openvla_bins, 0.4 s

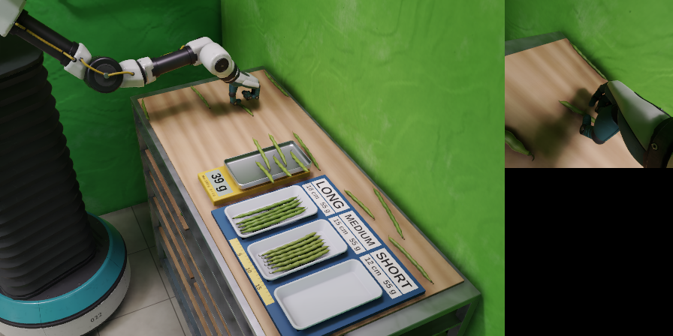R -27 -206 1690, 0 76 65, 81 -38 45, 9, tips 18 30 107, 18 64 108, 7 43 74, -10 40 66, -21 39 59. Base. Camera 966, 0 -76 -65

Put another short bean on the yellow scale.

131 142 140 128 126 127 23 128 128 128 128 128 128 128 128 128 128 128 128 128 128 128 128 128 128
